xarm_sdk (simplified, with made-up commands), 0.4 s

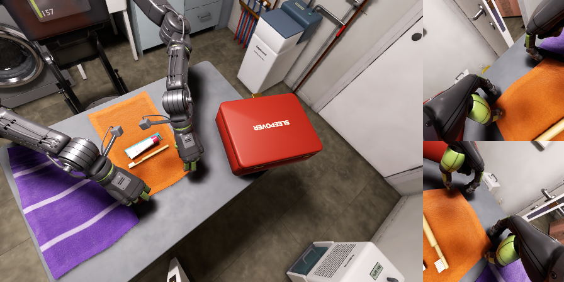R 688 -114 54, 0 1 -100, 90 43 0, 36, tips 15 22 124, 24 72 125, 7 72 125, -10 40 66, -22 39 60. L 696 64 60, 0 0 -100, -98 17 0, 31, tips 15 -25 124, 24 -71 125, 6 -71 125, -10 -40 65, -21 -39 59. Base. Camera 890 -112 737, -26 39 -88, 62 77 16
right.set_servo_cartesian([688.0, -113.6, 54.3, 179.8, -0.3, 115.6])
right.set_gripper_position(316)
right.move_thumb(14.9, 21.7, 124.2)
right.move_index(23.6, 72.3, 125.4)
right.move_middle(6.5, 72.4, 124.9)
right.move_ring(-9.8, 40.2, 66.0)
right.move_little(-21.5, 39.2, 59.9)
left.set_servo_cartesian([695.7, 63.9, 59.6, -179.8, -0.2, -100.0])
left.set_gripper_position(278)
left.move_thumb(15.4, -25.0, 124.0)
left.move_index(23.5, -71.4, 125.3)
left.move_middle(6.5, -71.4, 124.8)
left.move_ring(-9.9, -40.0, 65.0)
left.move_little(-21.3, -38.9, 58.9)
base.move(0.0, 0.0, 0.0)

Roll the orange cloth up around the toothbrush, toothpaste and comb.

right.set_servo_cartesian([685.3, -102.9, 22.2, 179.8, -0.3, 116.4])
right.set_gripper_position(314)
right.move_thumb(15.0, 21.6, 124.2)
right.move_index(23.6, 71.5, 124.9)
right.move_middle(6.5, 72.8, 125.0)
right.move_ring(-9.8, 40.6, 66.2)
right.move_little(-20.7, 38.7, 59.6)
left.set_servo_cartesian([691.1, 83.3, 25.9, -179.8, -0.1, -99.2])
left.set_gripper_position(319)
left.move_thumb(15.0, -21.0, 124.5)
left.move_index(23.5, -72.0, 125.3)
left.move_middle(6.5, -72.0, 124.6)
left.move_ring(-9.9, -40.0, 66.0)
left.move_little(-21.3, -39.3, 59.2)
base.move(-0.1, 0.0, 0.0)
